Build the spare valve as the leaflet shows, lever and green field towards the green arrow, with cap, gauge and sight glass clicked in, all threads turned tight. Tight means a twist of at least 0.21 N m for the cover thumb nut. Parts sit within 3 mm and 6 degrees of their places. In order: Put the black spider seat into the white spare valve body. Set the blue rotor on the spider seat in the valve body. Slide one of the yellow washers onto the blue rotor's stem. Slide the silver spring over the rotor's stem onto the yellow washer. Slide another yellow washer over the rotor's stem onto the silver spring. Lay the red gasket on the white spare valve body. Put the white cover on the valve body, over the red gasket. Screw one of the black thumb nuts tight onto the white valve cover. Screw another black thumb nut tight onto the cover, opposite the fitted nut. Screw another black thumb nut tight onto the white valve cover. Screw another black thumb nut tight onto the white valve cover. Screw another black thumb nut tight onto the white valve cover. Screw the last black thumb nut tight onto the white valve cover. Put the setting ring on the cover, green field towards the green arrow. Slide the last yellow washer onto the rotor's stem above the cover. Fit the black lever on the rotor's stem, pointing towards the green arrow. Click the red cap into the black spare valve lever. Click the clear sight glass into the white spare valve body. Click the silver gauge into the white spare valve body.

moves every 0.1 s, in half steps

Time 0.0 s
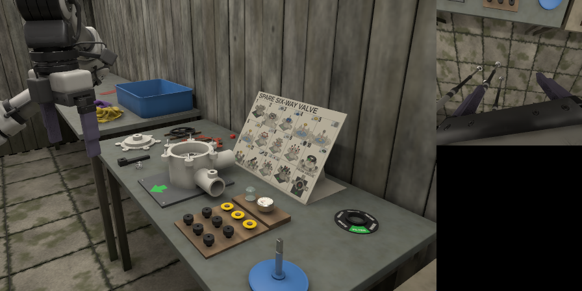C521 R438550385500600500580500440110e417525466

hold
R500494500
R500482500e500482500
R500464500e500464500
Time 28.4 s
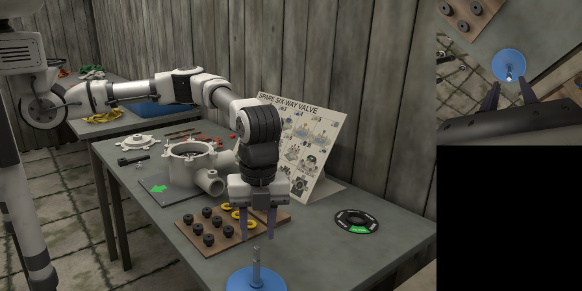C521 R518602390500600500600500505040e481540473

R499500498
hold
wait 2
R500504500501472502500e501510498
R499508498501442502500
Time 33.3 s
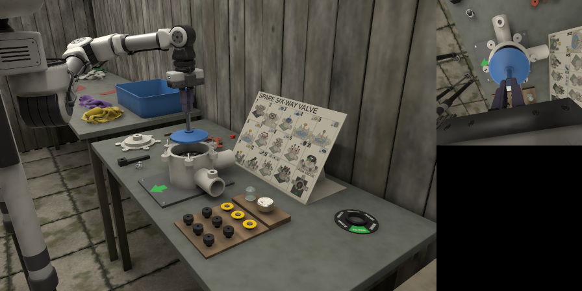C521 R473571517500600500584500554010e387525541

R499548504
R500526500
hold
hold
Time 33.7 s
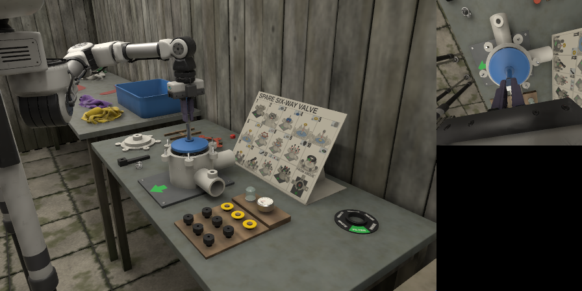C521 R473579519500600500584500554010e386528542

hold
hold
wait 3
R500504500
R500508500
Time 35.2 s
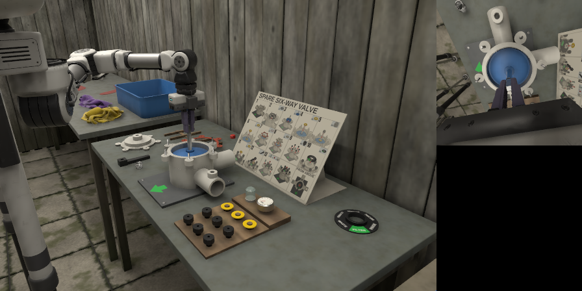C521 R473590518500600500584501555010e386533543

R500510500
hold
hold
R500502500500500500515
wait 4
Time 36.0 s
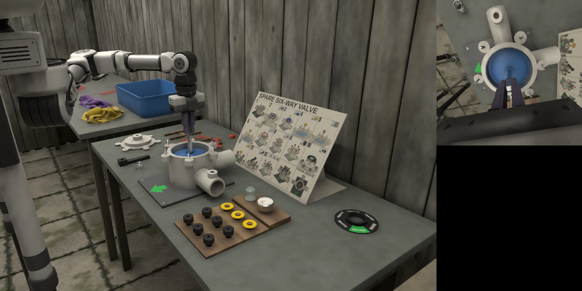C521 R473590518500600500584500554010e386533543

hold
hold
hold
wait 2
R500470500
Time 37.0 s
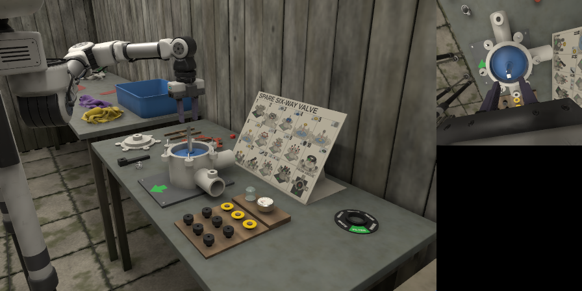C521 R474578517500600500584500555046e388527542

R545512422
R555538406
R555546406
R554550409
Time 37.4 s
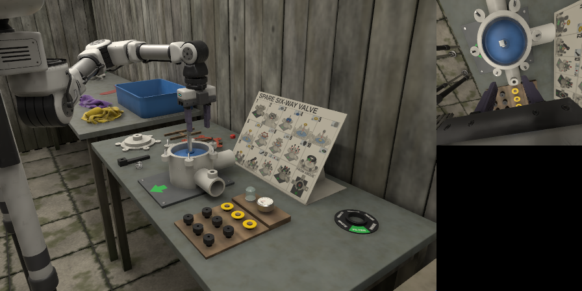C521 R484583500499600500584500555052e404526541

R553554411
R551560414
R548566417499500498500e588536480
R544574424
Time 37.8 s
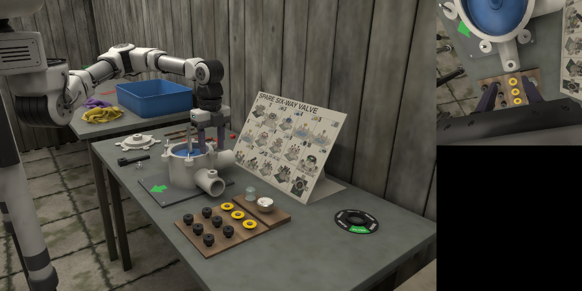C521 R493593484499600500584500555052e424531537

R538584432
R535594442
R529598452
R521590466
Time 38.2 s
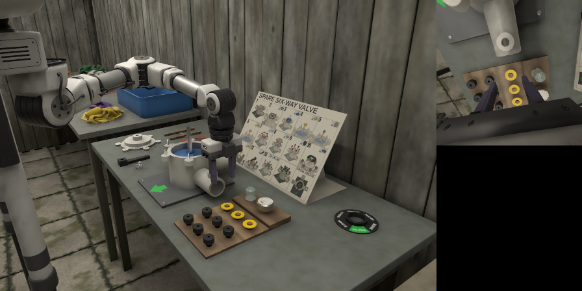C521 R502614469500600500584500554052e438540531

R511576482
R504546493
R501518498
hold
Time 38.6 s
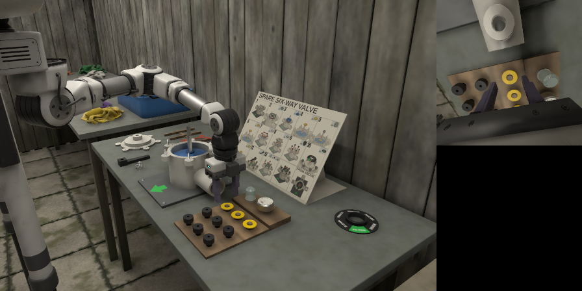C521 R503624467500600500584500554052e441546530

hold
hold
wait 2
R501524502
R502548501
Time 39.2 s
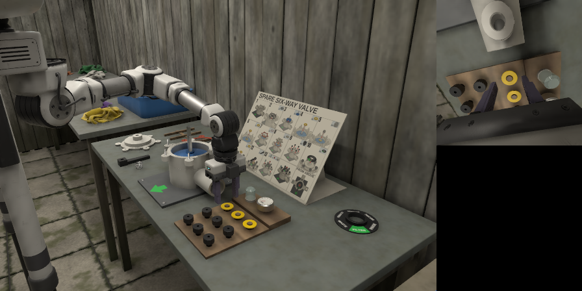C521 R503627467500600500584500554052e441547530

R502546501
R502524501
R500508500
hold
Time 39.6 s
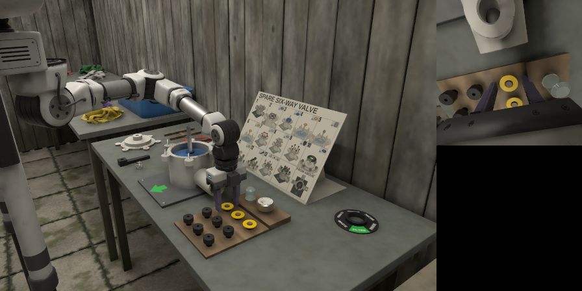C521 R504632467500600500584500554052e442550529

hold
R500500500500500500474
hold
hold
hold
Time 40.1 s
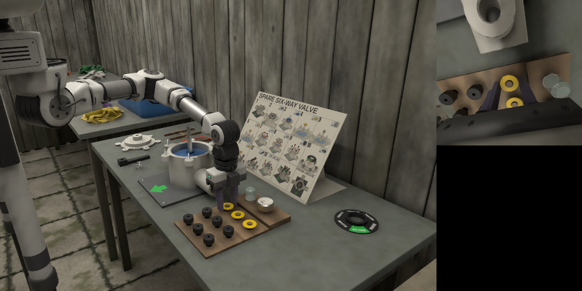C521 R504632467500600500584500554037e442550529

hold
hold
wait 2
R497472505
R495440510
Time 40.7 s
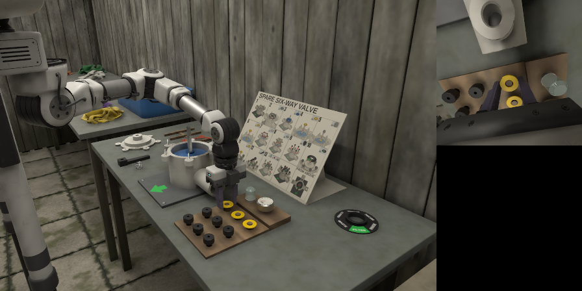C521 R503629468500600500584500554037e442549529

R489414520
R481406529
R477404540
R471408548
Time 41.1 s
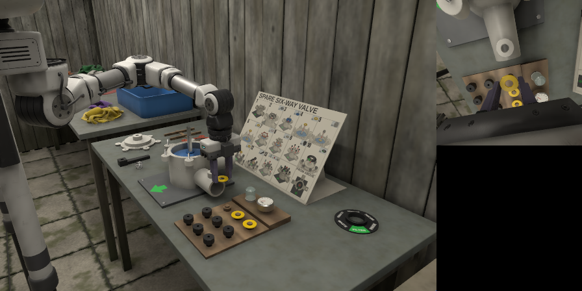C521 R500610474501600500584499554037e435539533

R466418560e431464527
R461428570
R457436578
R455440578
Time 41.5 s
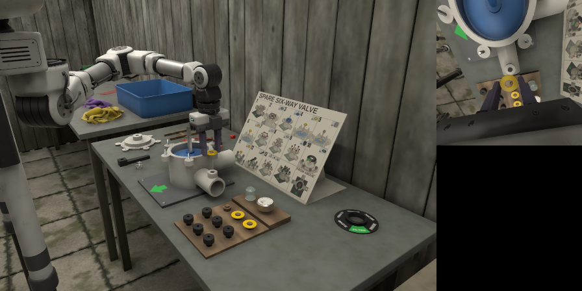C521 R491595488501600500584500554037e419531539

R453442581
R453442581
R455442580
R455446580
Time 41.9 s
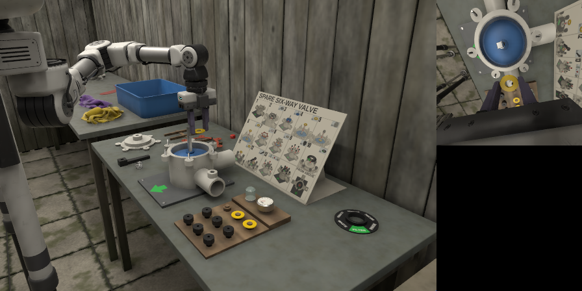C521 R483584503501600500584500554037e401527541

R453456585
R449472588
R455498580
R465522563
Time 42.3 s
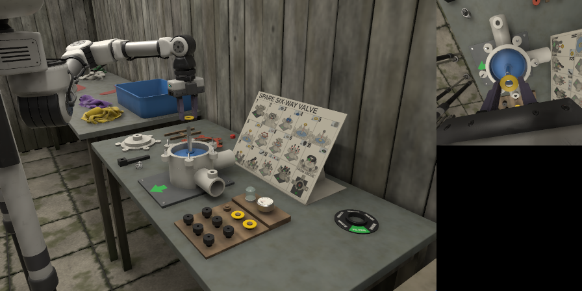C521 R472579522500600500584500555037e386526541

R480526537
R492518515
hold
hold
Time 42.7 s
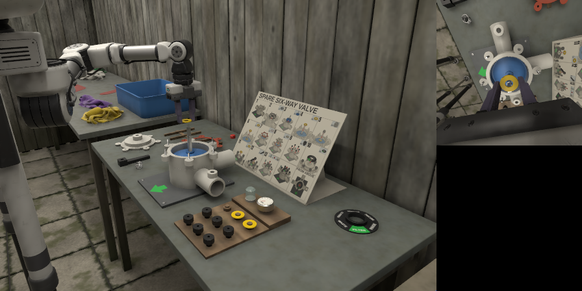C521 R471582525500600500584500555037e382529542

hold
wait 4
R508504479
R514506462
R514506464501500502500
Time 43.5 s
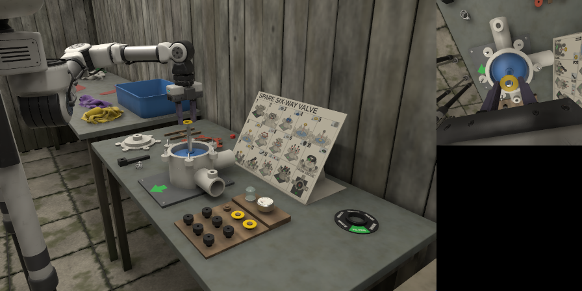C521 R472583521500600500584500554037e384528542

R507504481
R502506491
R501508498500498500500
R502512499500484500500
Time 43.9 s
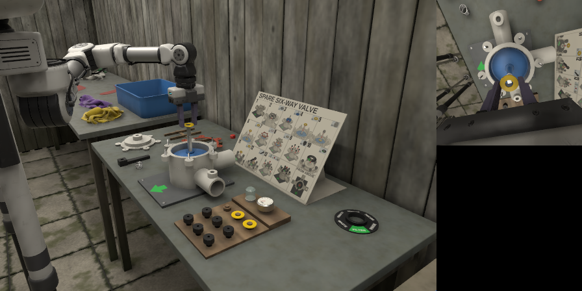C521 R473584518499600500584500555037e387528542

R500516500500470500500
R498526501500462500500
R500536500500460500500
R501552502500460500500
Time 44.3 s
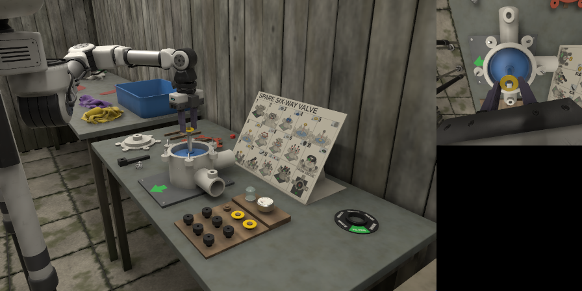C521 R473589518499600500568501573037e387529542

R500566500499464498500
R500566500500476500500
R500558500e502530506
R500542500e499526504
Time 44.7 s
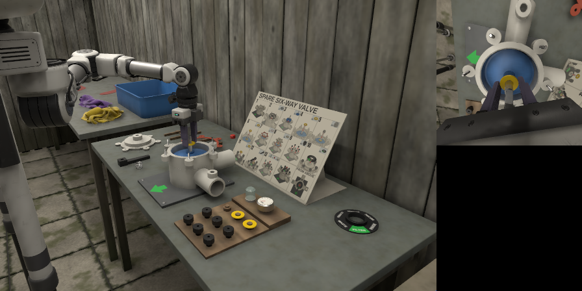C521 R473602519499600500554501584037e387534543

R500528500
R500514500
hold
hold
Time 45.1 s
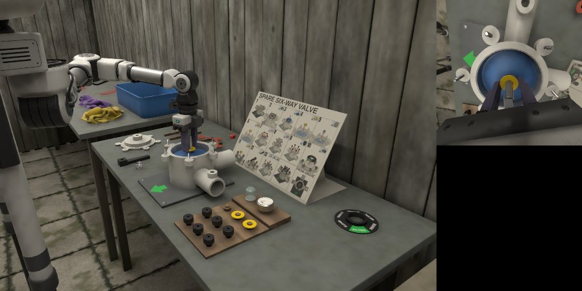C521 R473606518499600500554501584037e387537543

hold
R500498500500500500510
R500500500500500500509
R500500500
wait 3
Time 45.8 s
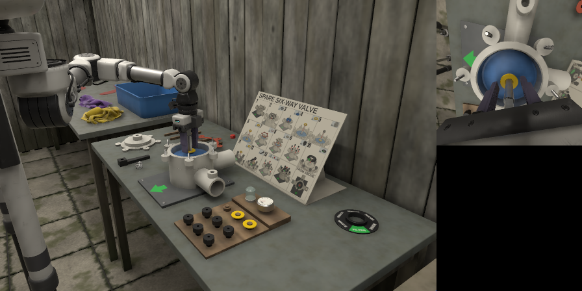C521 R473606518499600500554501584046e387537543

hold
hold
R500470500
R500440500
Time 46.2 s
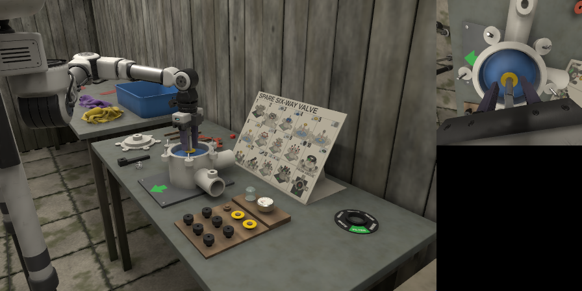C521 R473602518499600500554501584046e387536543

R500422500
R500424500
R498424501
R498424501
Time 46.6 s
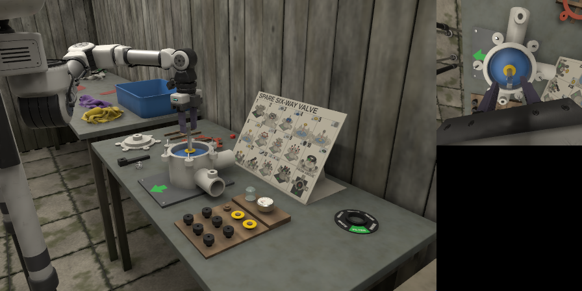C521 R473586518499600500554500584046e386528542

R493424504
R484432509500502500500
R456474526500504500500
R427522541500506500500
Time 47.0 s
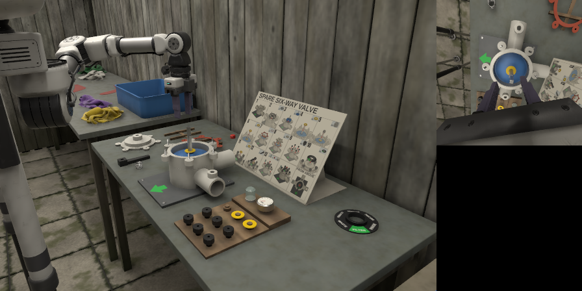C521 R469576521499600500555500583046e381523540

R411554552500508500500
R411560552500508500500
R414564549500508500500
R416568548500508500500
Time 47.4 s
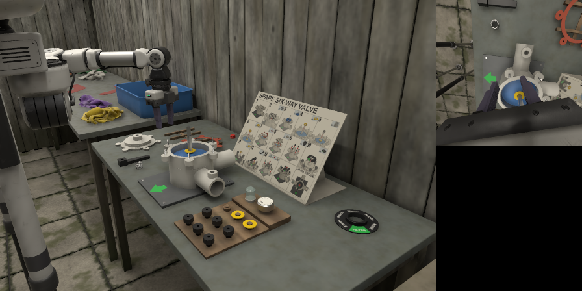C521 R451587531500600500560500580046e361531537

R420572545500508500500
R423576544500506500500
R427580541502506499500
R427580543502506499500
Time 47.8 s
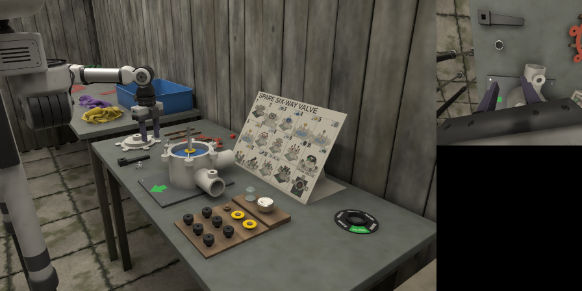C521 R433605541500600500564500577046e345541530

R425580543500508500500
R427580543500506500500
R441580534500506500500
R457572525e475538478
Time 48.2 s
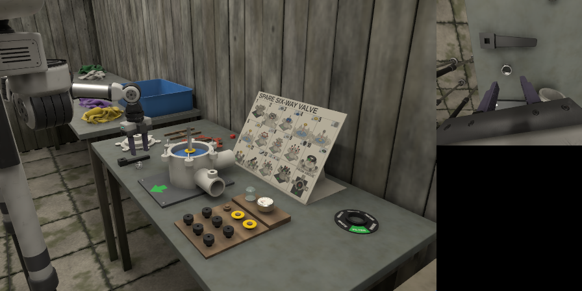C521 R420622549501600500568500574046e335548523

R477546513
R491518505
hold
hold
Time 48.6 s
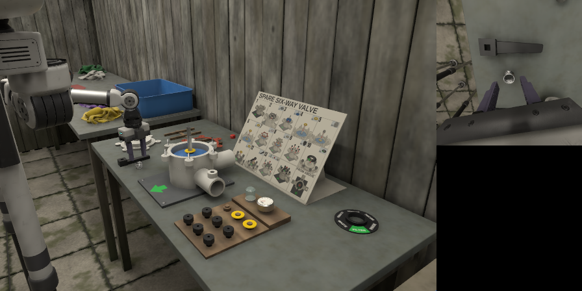C521 R418626550500600500568500573046e333552522

hold
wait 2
R500526500
R500550500
R500548500
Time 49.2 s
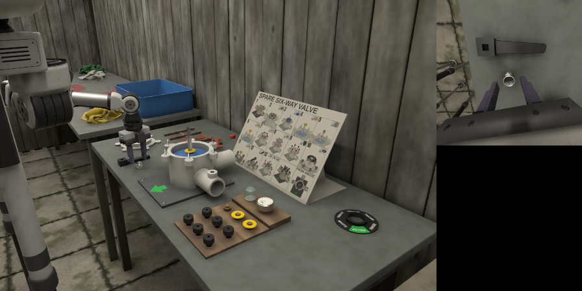C521 R418630550500600500568500573046e334554522

R498524501
R498508501
R500502500501500502500
R500500500
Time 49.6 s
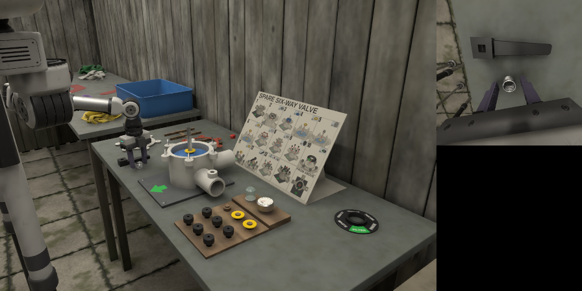C521 R418634550500600500568500573046e334556522

R500500500500500500472
hold
hold
hold
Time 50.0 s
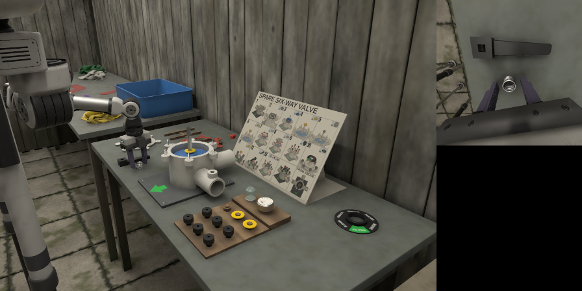C521 R418634550500600500568500573046e334556522

hold
hold
hold
hold
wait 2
